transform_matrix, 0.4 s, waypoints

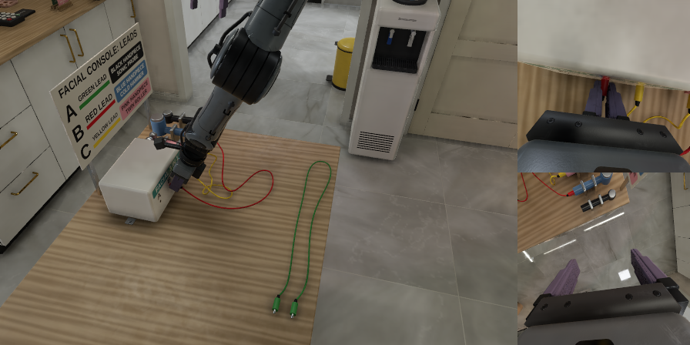R 565 12 386, 8 11 -99, 99 14 10, 94. L 370 431 60, 43 16 -89, 34 -94 0, 13. Base. Camera -257 948 816, 41 -61 -67, -83 -56 0
right matrix: -0.145 0.986 0.085 0.565 0.984 0.135 0.114 0.012 0.101 0.100 -0.990 0.386; gripper: 0.094
left matrix: 0.839 0.336 0.428 0.370 0.298 -0.942 0.155 0.431 0.455 -0.003 -0.890 0.060; gripper: 0.013
base: 0.000 0.000 0.000

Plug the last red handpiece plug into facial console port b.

right matrix: -0.145 0.986 0.084 0.565 0.984 0.135 0.114 0.012 0.101 0.100 -0.990 0.386
left matrix: 0.841 0.333 0.426 0.367 0.297 -0.943 0.150 0.430 0.452 0.000 -0.892 0.061; gripper: 0.032
